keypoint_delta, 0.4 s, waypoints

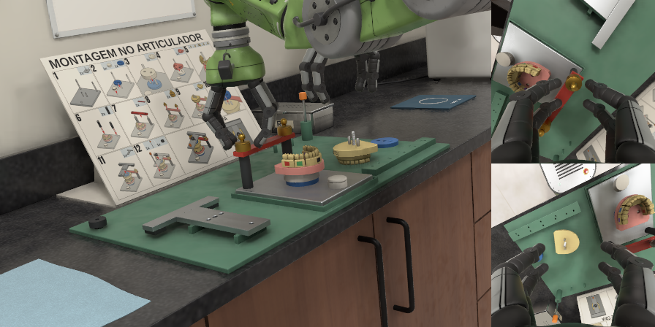R 149 181 1135, 0 100 0, -89 0 -46, 84, tips 18 -50 147, 18 50 147, -18 50 147, -18 -50 147. L -31 225 1041, 0 100 -1, -98 0 19, 35, tips 18 25 146, 18 -26 147, -18 -26 147, -18 25 147. Base. Camera 327, -3 25 97, 99 13 0

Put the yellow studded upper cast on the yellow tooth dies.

R508548513505499503497499499t500500500i500500500m500500500r500500500 L494457486493500499506500503t500505500i500495500m500495500r500506500 B500500500
